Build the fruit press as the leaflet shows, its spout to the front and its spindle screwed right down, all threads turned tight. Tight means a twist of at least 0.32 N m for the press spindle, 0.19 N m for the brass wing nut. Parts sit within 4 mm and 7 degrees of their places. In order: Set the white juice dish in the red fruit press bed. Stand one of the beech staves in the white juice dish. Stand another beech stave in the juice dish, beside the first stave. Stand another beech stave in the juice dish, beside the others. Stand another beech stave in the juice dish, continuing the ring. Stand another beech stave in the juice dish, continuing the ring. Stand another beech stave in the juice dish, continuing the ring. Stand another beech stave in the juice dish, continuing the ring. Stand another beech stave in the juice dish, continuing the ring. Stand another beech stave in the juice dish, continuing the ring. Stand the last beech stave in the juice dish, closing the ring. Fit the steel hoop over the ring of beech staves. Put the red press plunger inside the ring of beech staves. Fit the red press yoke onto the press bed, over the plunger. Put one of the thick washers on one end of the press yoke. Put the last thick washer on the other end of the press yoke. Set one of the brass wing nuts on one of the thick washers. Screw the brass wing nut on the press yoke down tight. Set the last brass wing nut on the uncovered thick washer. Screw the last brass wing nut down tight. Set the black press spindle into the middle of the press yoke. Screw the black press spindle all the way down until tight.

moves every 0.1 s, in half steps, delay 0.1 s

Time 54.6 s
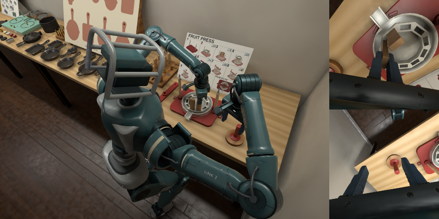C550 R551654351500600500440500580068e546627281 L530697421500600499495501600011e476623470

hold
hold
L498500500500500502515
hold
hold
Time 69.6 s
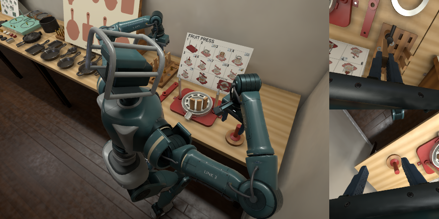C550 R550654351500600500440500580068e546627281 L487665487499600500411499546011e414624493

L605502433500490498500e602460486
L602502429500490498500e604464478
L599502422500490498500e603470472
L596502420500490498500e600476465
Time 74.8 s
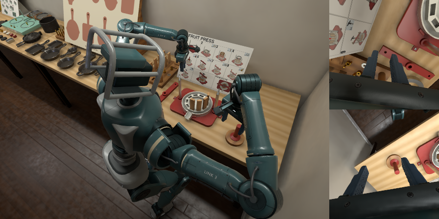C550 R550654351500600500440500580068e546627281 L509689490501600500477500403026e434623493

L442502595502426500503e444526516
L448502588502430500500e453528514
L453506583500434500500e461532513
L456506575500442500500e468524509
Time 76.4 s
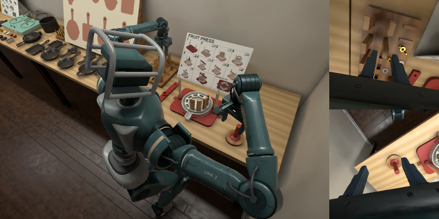C550 R551654351500600500440500580068e546627281 L483692534500600500583500444029e417635497

L502518498
L503538496
L502546498
L502540498500500500471
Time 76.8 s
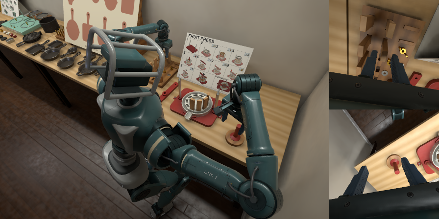C550 R551654351500600500440500580068e546627281 L484698533500600500583500444029e418637498

L502522498
hold
L500500500
hold
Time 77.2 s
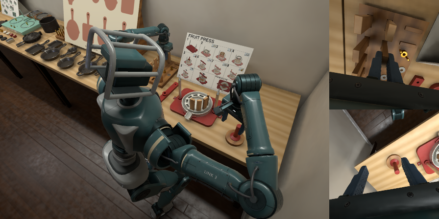C550 R550654351500600500440500580068e546627281 L484701533500600500583500444011e418638498

hold
L500496500
L500478500
L500456498
L505434493500504500500
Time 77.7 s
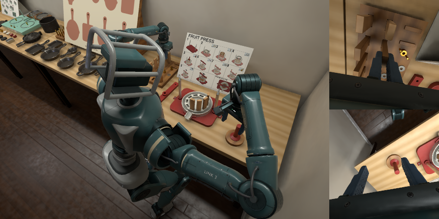C550 R551654351500600500440500580068e546627281 L484697533500600500583500444011e417637498

L514426480500514500500
L536450447500536500500
L556480414500558500500e521480496
L567496396500570502500e531480495
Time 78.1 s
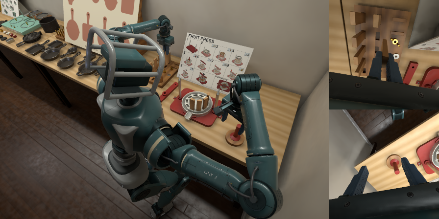C550 R550654351500600500440500580068e546627281 L491686523500600501566500425011e420632497

L567500396498570502500e540482495
L567502396498570500500
L565502398498570500500
L567500396498570500500
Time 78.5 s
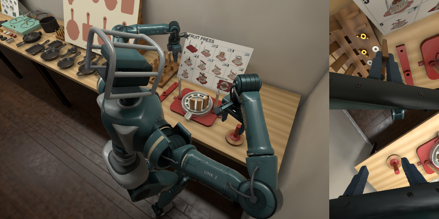C550 R550654351500600500440500580068e546627281 L505686501500600501521501402011e430629496

L568500394498570500500
L567500396498568500500e570486482
L565500398500570500500
L567500398500570500500
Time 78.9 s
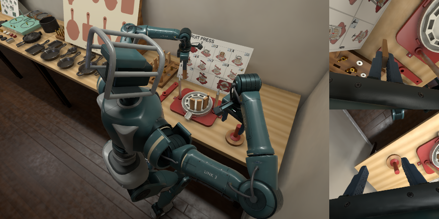C550 R550654351500600500440500580068e546627281 L520686476500600500464500407011e445627492

L564502402500566500500
L557504411498558500500
L548506425498550500500
L545508431500548500500
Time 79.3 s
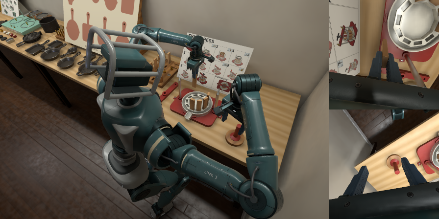C550 R550654351500600500440500580068e546627281 L531687460500600500432500427011e460628486

L544510433500546500500e555502463
L545510431500546500500
L542510434500544500500
L536508445500538500500
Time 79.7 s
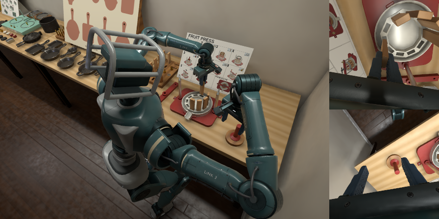C550 R551654351500600500440500580068e546627281 L540689446499600500411499454011e472629477

L525506462498526498500
L514502480498514498500
hold
hold
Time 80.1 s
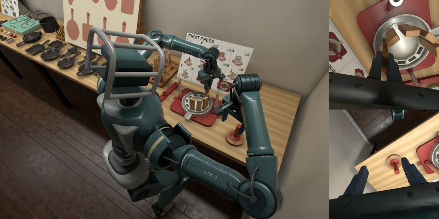C550 R551654351500600500440500580068e546627281 L543690440500600499406500465011e476630474

hold
L500502502
L500504502502498502500
L499510504
L500514502
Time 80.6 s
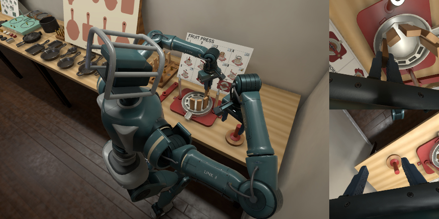C550 R551654351500600500440500580068e546627281 L543691441499600500407499464011e477630474

L500518500
L500520500
L500530500
L500538500
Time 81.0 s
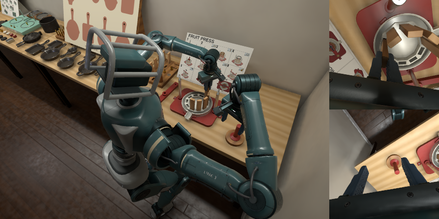C550 R550654351500600500440500580068e546627281 L543692440500600501407500464011e477631474

L497538504
hold
hold
hold
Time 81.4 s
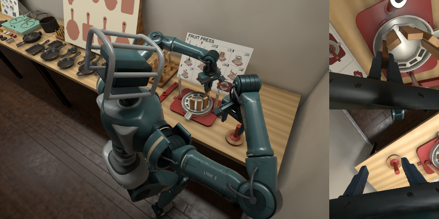C550 R550654351500600500440500580068e546627281 L544693440501600500407500464011e477632475

L497522508
L496514509501502504500
L496508511
L496502511
hold
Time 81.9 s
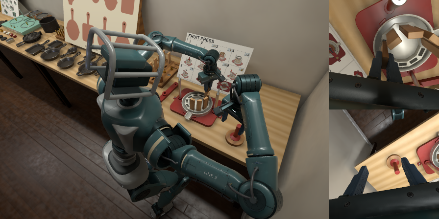C550 R550654351500600500440500580068e546628281 L543693441499600500406499465011e476632475

hold
hold
L500496498496500499500
L501490496492500497500
L501492496492500497500
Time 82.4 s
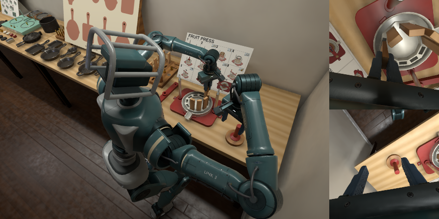C550 R551654351500600500440500580068e546627281 L543692441500600498406499465011e476632476

L501498496494500497500
L501506496
L500510500
L500518502
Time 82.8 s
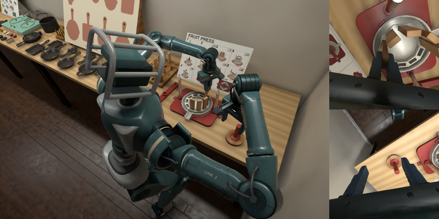C550 R551654351500600500440500580068e546627281 L543692440501600495406499465011e475633476

L500522500
L500524500
L500520500
L500514500
